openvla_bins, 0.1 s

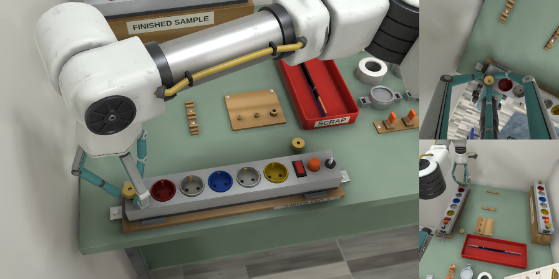R -127 81 654, 2 60 80, 99 -11 6, 30, tips 0 -22 199, 18 10 199, -18 10 199. Camera 645, -2 -59 -80

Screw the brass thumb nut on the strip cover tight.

128 128 128 128 127 126 21 128 133 128 125 126 128 132 126 128
